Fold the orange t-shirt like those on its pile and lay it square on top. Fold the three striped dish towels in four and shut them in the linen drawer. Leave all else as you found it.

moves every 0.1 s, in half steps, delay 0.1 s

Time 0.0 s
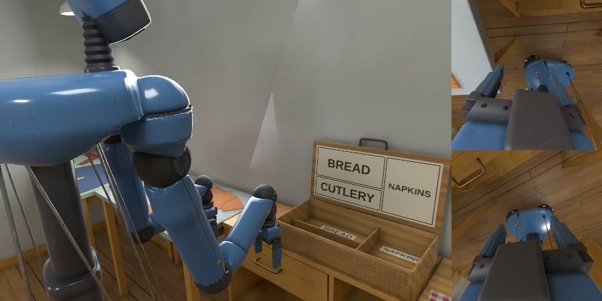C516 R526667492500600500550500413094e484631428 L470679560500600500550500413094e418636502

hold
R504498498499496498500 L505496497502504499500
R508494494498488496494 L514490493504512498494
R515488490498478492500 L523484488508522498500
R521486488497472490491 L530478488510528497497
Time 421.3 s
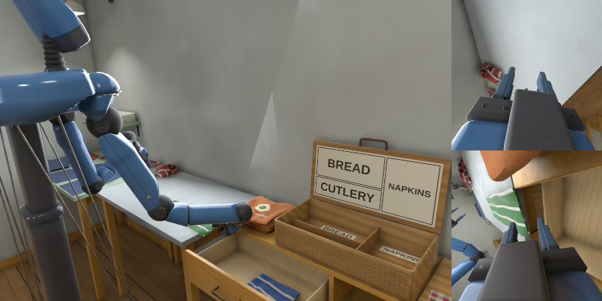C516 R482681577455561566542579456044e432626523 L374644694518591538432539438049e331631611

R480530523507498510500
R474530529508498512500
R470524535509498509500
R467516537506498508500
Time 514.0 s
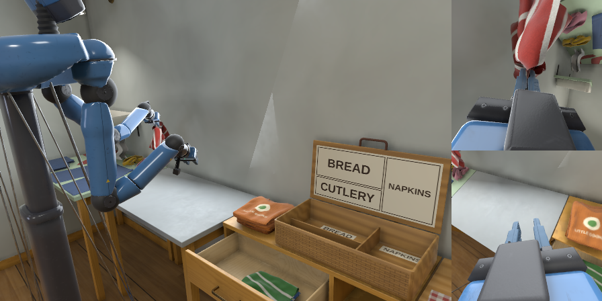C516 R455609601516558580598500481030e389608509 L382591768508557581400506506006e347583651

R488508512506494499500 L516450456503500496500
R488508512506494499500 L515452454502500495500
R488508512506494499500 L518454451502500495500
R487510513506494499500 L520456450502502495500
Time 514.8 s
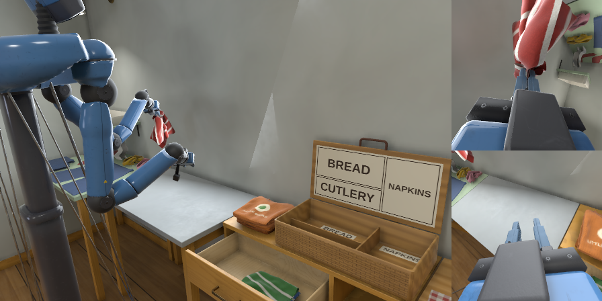C516 R450613607510550586599500489030e387607507 L390571746513554583401513507006e350588643

R488510512506494499500 L522464446502500495500
R487510513504494500500 L524466445502500495500
R487510513504496500500 L524468445502500495500
R487510513506494499500 L523468444502502495500
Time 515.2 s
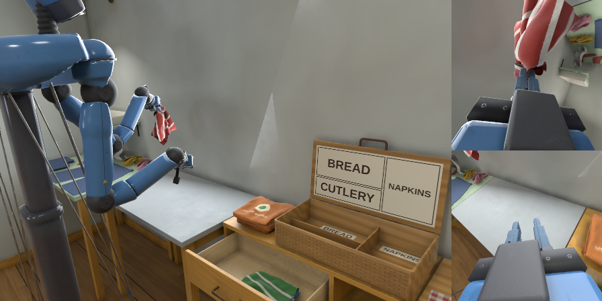C516 R447616610506546589600500493030e386607506 L396564734515552584402516508006e353590639

R487510511506494499500 L525470443502502495500
R487508511506494499500 L525472443502500495500
R487508513506494499500 L525474443502500495500
R487510513507494501500 L525474443502502495500
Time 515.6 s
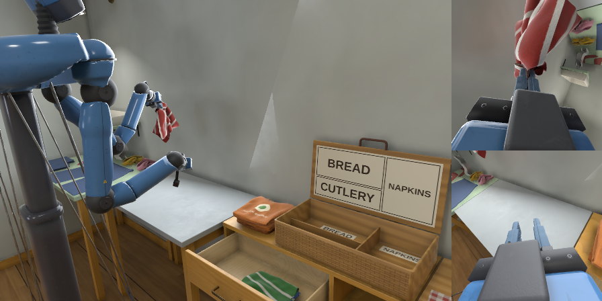C516 R444618613502542591600500498030e386607505 L401557721518550585402520509006e357590634

R487510513505494502500 L527474442
R487508513504494500500 L526476440500502496500
R488508512504494500500 L526476440502502495500
R488508512504494500500 L527478442502502495500
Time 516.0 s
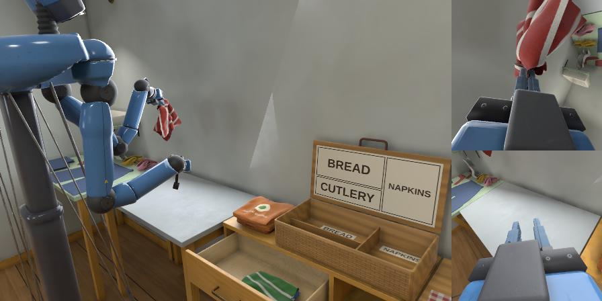C516 R441621617497537593600500503030e387607506 L408551706521548585404524511006e363591628

R486508512506494499500 L529480441500502496500
R486508512506494499500 L528480439500502496500
R487508511504494500500 L528482439502502495500
R488508512505494502500 L528484439502502495500
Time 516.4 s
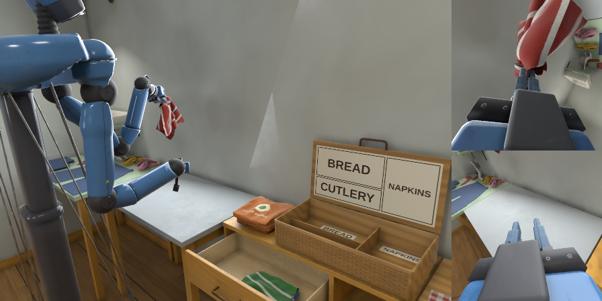C516 R438622619493534594600500508030e388607506 L414547693525546585405528513006e368590622

R488508512505494502500 L527486442500502496500
R489506510 L522488454500502496500
R492504506502498499500 L515492468
L506496486
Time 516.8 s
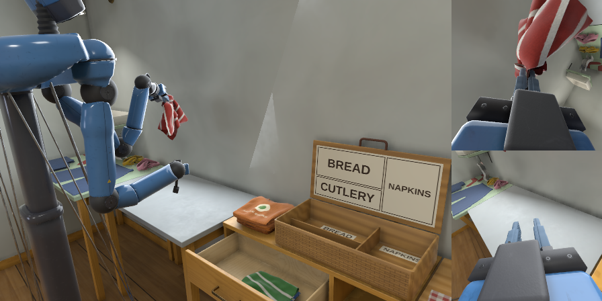C516 R436624621490531595599500511030e389608507 L419545683527545585406530514006e371590618

L501498497
hold
hold
hold
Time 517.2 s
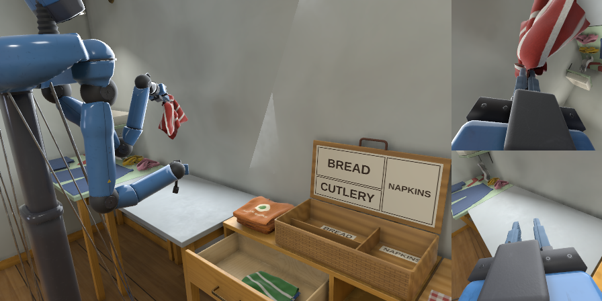C516 R436624622490531595599500511030e389608506 L419544682527545585406530514006e372590617

hold
hold
hold
hold
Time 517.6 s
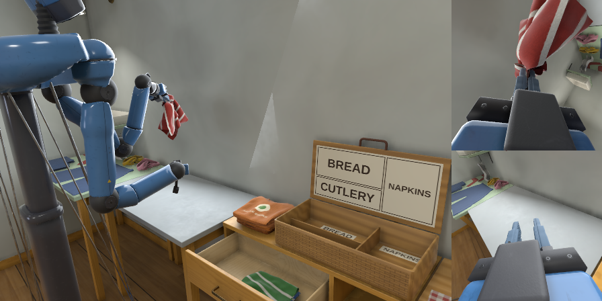C516 R436624622490531595599500511030e389608507 L420544682527545585406530514006e372590617

hold
hold
hold
hold
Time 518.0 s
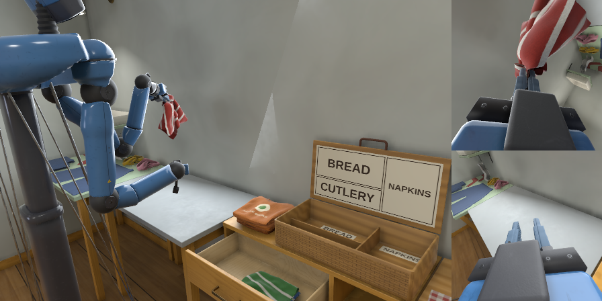C516 R436624622490531595599500511030e389608507 L419544682527545585406530514006e372590617

hold
hold
hold
hold
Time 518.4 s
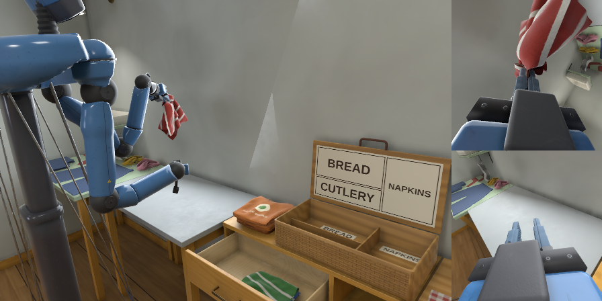C516 R436624622490531595599500511030e389608507 L420544682527545585406530514006e372590617

hold
hold
hold
hold
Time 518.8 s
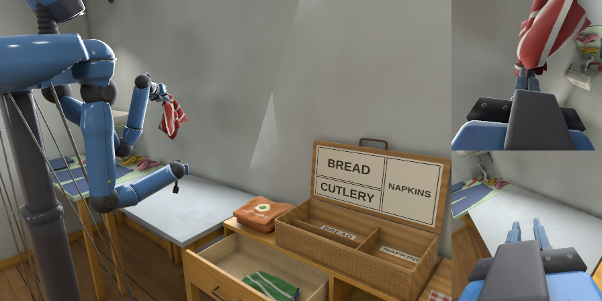C516 R436624622490531595599500511030e389608507 L420544682527545585406530514006e372590617

hold
hold
hold
hold
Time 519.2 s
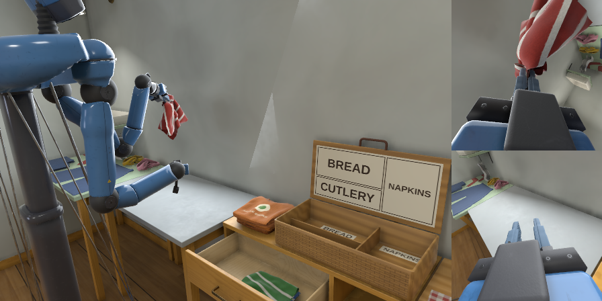C516 R436624622490531595599500511030e389608507 L420544682527545585406530514006e372590617

hold
hold
hold
hold
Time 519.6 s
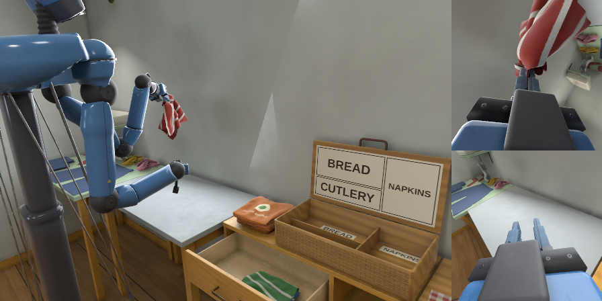C516 R436624622490531595599500511030e389608507 L420544682527545585406530514006e372590617

hold
hold
hold
hold
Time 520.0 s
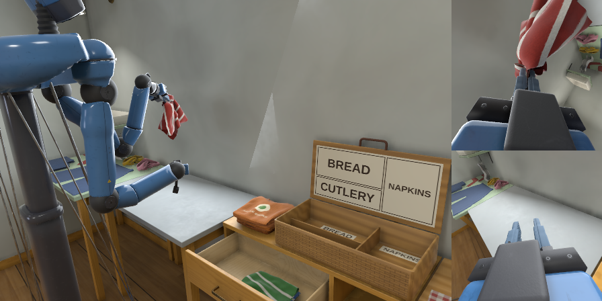C516 R436624622490531595599500511030e389608507 L420544682527545585406530514006e372590617

hold
hold
hold
R493488508504502500500
R484476517509506500500
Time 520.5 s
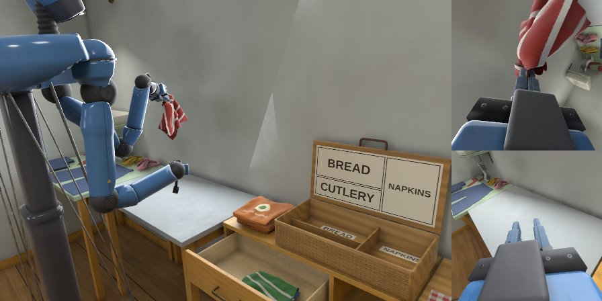C516 R436624622490530595599500511030e389608506 L420544682527545585406530514006e372590617

R475464526512510501500
R470456530513512500500
R467454532515512499500
R470454533515512499500
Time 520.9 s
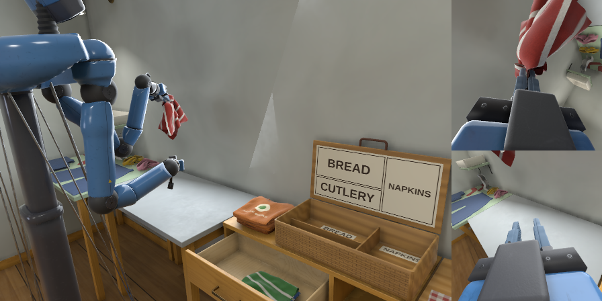C516 R430615628497521598600499503030e389607503 L419544682527545585406530514006e372590617

R470454535515514499500
R471452537516514501500
R473452536516512501500
R475454535515512499500
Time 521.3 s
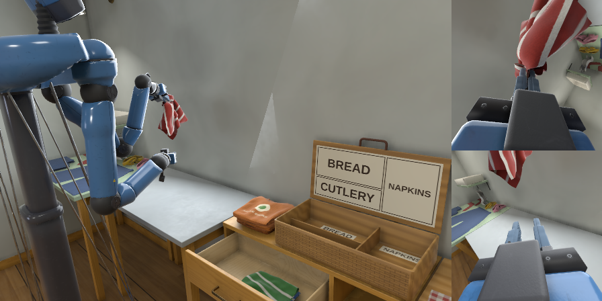C516 R424605636508510599600500492030e393607503 L420544682527545585406530514006e372590617

R478458533514512497500
R484460530513512498500
R486464529513510498500
R489468532513510498500
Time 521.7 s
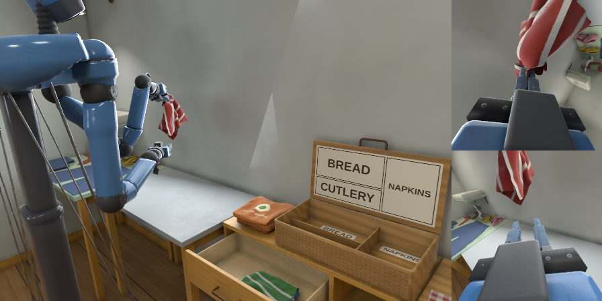C516 R419596643517499599599500483030e396608508 L419544682527545585406530514006e372590617

R494470532511510499500
R497470539510510497500
R501476551510510497500
R504482549508508498500
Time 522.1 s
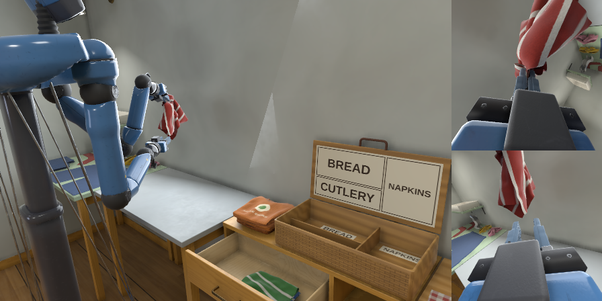C516 R418589652524490597597500476030e397608519 L420544682527545585406530514006e372590617

R507490537504504500500
R508498521
R504500507
hold
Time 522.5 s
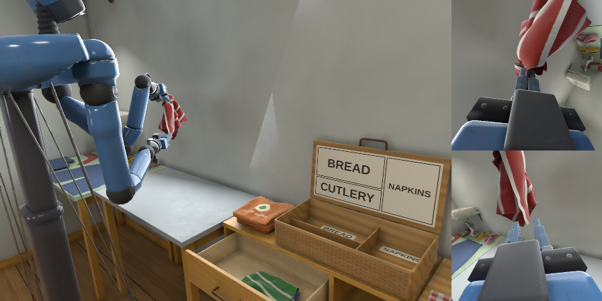C516 R419588659527487596596500473030e398608524 L419544682527545585406530514006e372590617

hold
hold
hold
hold
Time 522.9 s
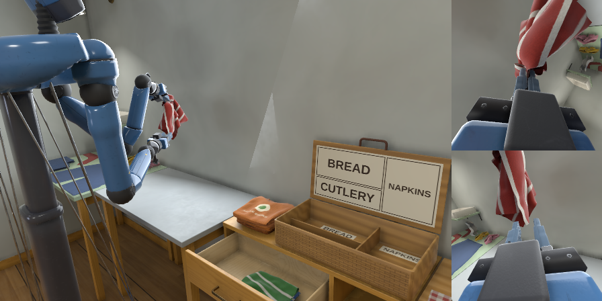C516 R419588659527487596596500473030e398608524 L419544682527545585406530514006e372590617

hold
hold
hold
hold
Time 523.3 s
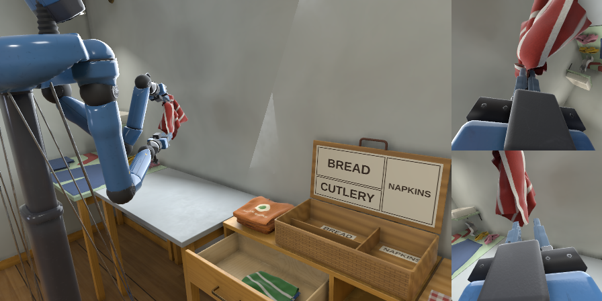C516 R419588659527488596596500473030e398608524 L420544682527545585406530514006e372590617

hold
hold
hold
hold
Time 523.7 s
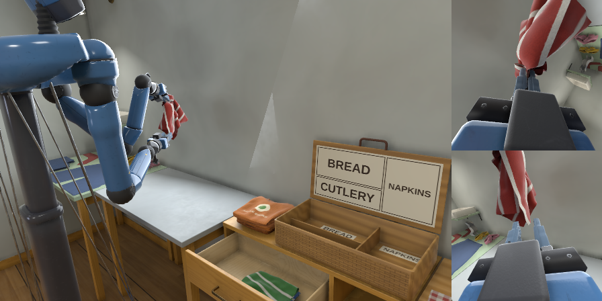C516 R419588659527488596596500473030e398608524 L419544682527545585406530514006e372590617

hold
hold
hold
hold
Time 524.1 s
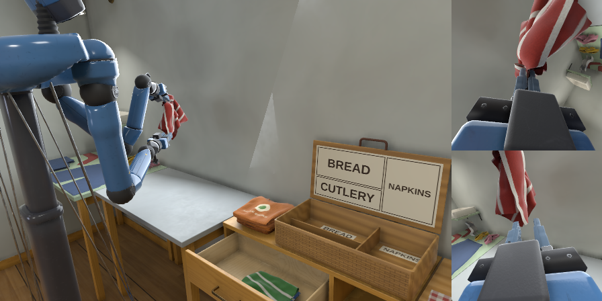C516 R419588659527488596596500473030e398608524 L420544682527545585406530514006e372590617

hold
hold
hold
hold
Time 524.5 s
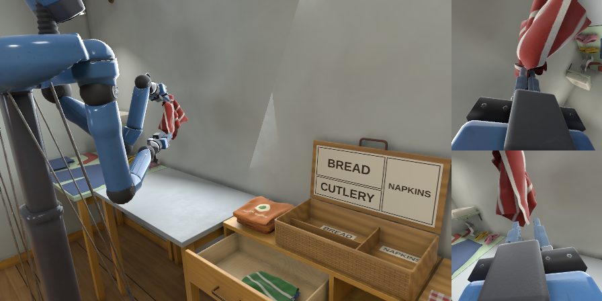C516 R419588659527488596596500473030e398608524 L420544682527545585406530514006e372590617

hold
hold
hold
hold
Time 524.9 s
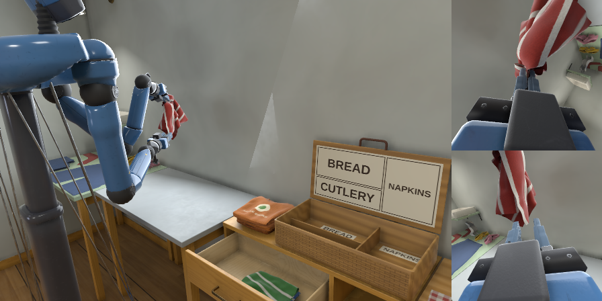C516 R419588659527488596596500473030e398608524 L420544682527545585406530514006e372590617

hold
R502500508
R502500517500500500503
R501500524
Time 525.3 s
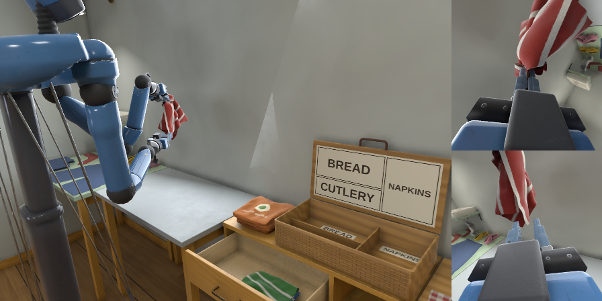C516 R420588660527487596596500473030e398608526 L419544682527545585406530514006e372590617

R502500530
R505498533
R507496532
R507498523
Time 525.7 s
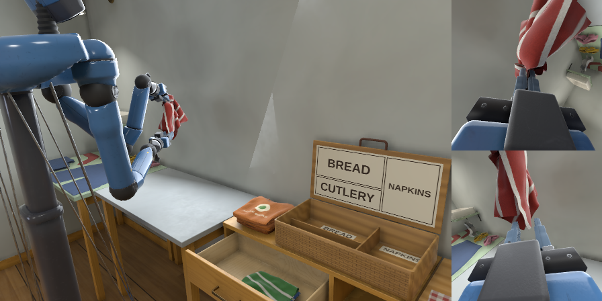C516 R420588666527487596596500473033e398607531 L419544682527545585406530514006e372590617

R505498515
R504498507
hold
hold
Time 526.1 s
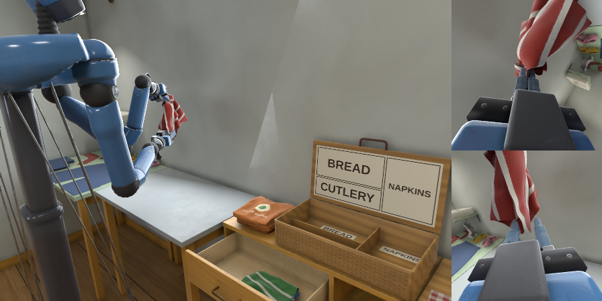C516 R422587670527487596596500473033e399606535 L420544682527545585406530514006e372590617

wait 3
R499498498500500500484
hold
hold
R500500500
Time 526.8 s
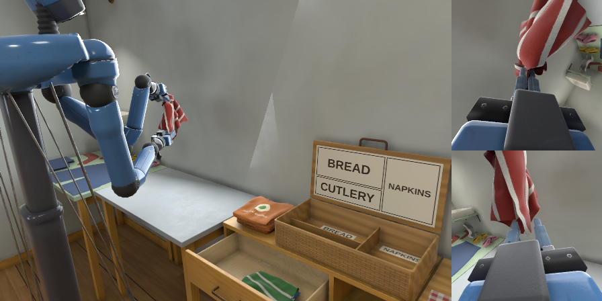C516 R422587670527488596596500473033e399606535 L420544682527545585406530514006e372590617

hold
hold
R498498501500500500484
hold
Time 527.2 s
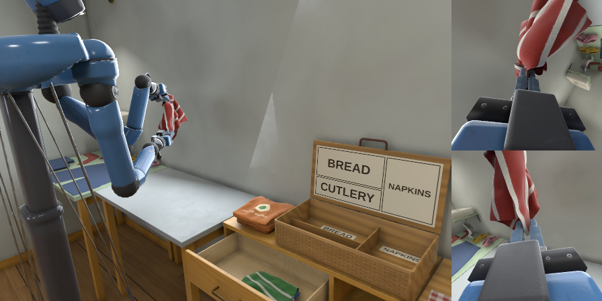C516 R422587670527488596596500473010e399606535 L420544682527545585406530514006e372590617

R500500500
hold
hold
hold
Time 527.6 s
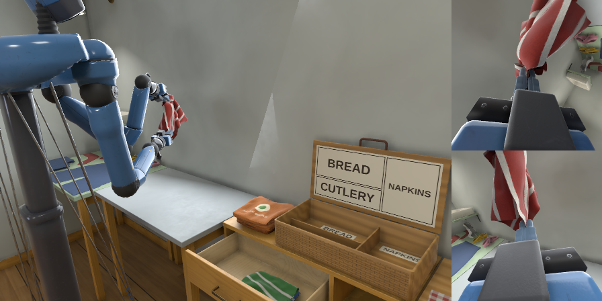C516 R422587670527488596596500473002e399606535 L419544682527545585406530514006e372590617

hold
hold
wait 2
R501498497496502493500 L498502501498502496500
R504496496491502487500 L499504503497502495500
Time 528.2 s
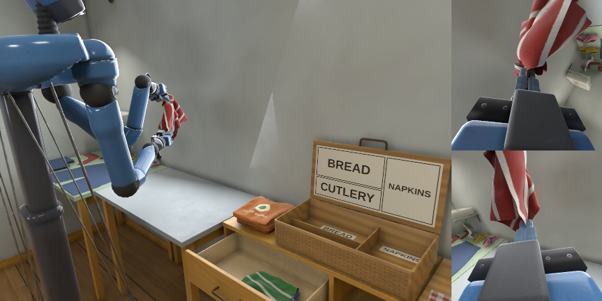C516 R422587670527488596596500473002e399606535 L420544682527545585406530514006e372590617

R505494493486502480500 L497504504496504493500
R507490492483504475500 L496506504496504491500
R508490494482506473500 L496508506496504491500
R508490494482504473500 L498508505496506491500
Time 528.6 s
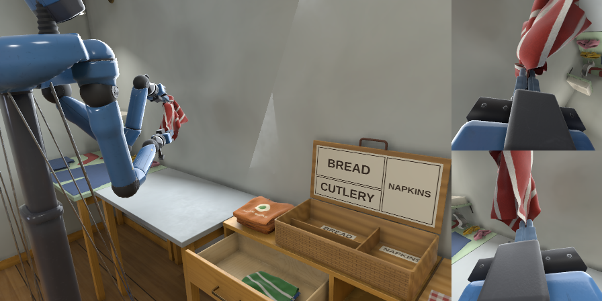C516 R423586669528494596594481472002e399606535 L419546683532546583408537515006e369591618

R509490491482504473500 L498508505495506489500
R511490490482506473500 L498510505495504489500
R511490490482504473500 L496510506495504489500
R511488490482504473500 L496510506493504490500
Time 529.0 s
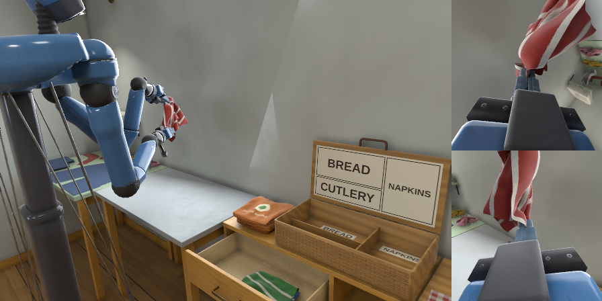C516 R425584667530501595587458473002e399606535 L419548684539546580412544517006e365593620

R513486489482504473500 L496510506489504487500
R513486489480502474500 L498510505488504486500
R514488488479500475500 L499510507488504486500
R514486488480502474500 L499512507488504486500
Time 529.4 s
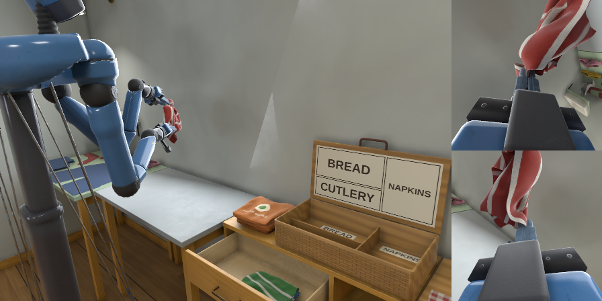C516 R428581665533507594577440478002e400606536 L418550686545548575417553516006e363594621

R516484488480502474500 L498512505488504484500
R516484488479502475500 L496512506486504485500
R516484488480502474500 L497512508487504487500
R516484488481500476500 L499514507488504486500
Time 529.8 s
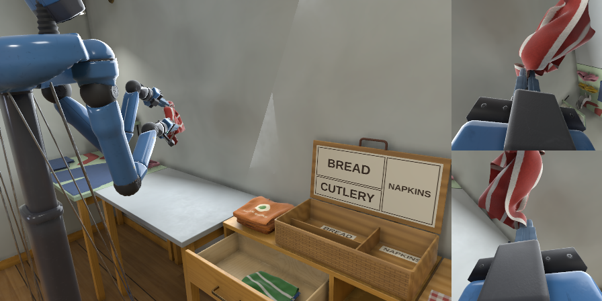C516 R432578662536516592561422490002e400605538 L418553687554550568425565512006e358595624

R513488491484500481500 L498510505490502489500
R510490493489502487500 L499506503494502492500
hold
R501498497499500498500
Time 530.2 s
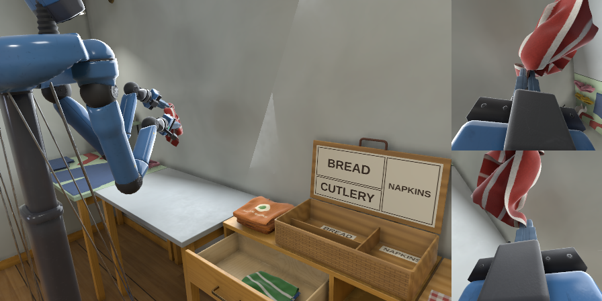C516 R434575660539520590551414497002e401605540 L418555689558550564430571509006e355596624

L500498500500500500500
hold
hold
hold
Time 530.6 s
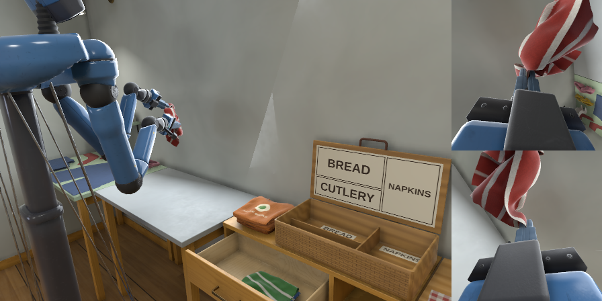C516 R434575660539521590551414498002e401605540 L418555689559550564430571509006e355596624

L499500498500500500516
hold
hold
hold
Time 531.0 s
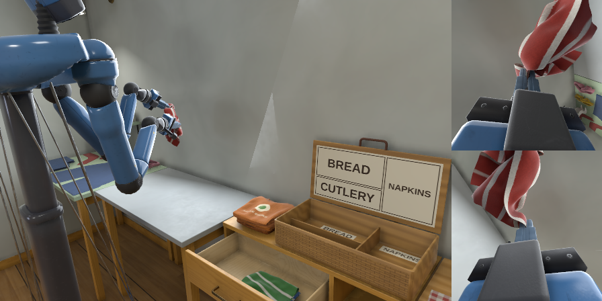C516 R434575660539521590551414498002e401605540 L418556688559550564430571509006e355596624

hold
hold
L498500501500500500523
hold
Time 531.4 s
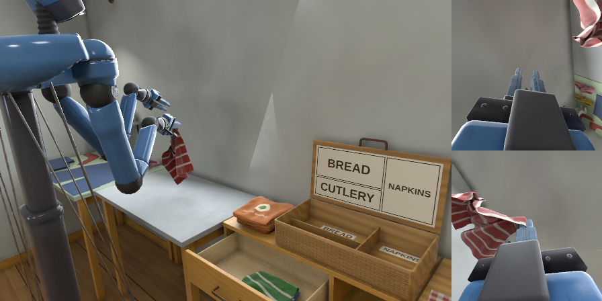C516 R434575660539521590551414498002e401605540 L418556688559550564430571509029e355596624

L500498500
hold
R502496499499500498500 L496498500499500498500
R507486496493500495500 L479494499495498494500
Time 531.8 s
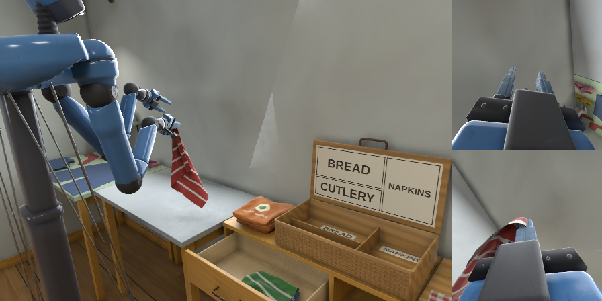C516 R434575660539521590550414498002e401605540 L417555689559550564430571509045e355596624

R513472494488500490500 L464490500488494490500
R520460490482500487500 L451490500483492484500
R523458488479502484500 L447492497480490478497
R520460490482502487500 L462500492478490478500
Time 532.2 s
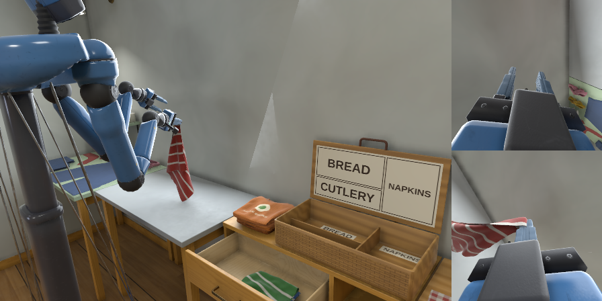C516 R438568658541527587543410507002e403603547 L409554688561550562438578499045e350597627

R516466492487502493500 L481510489476488478500
R516470492490502494500 L490522489478486478500
R515474495491502496500 L494532487479486479496
R513476494491502496500 L492540488479488479500
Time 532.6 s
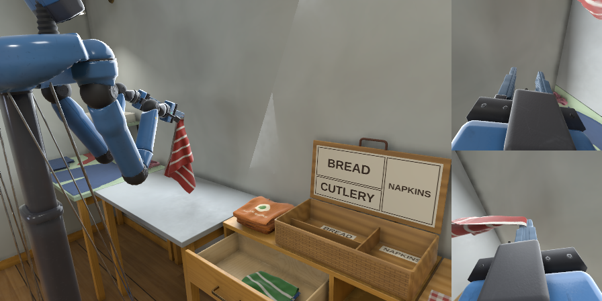C516 R442561657545532584537408515002e405600554 L404557686564549559453586479040e345600623

R511476495491502496500 L492548493479488479500
R509476496491500496500 L492554493478486478500
R510478497491500496500 L494556492478486478496
R510480497491502496500 L496556491479486479500
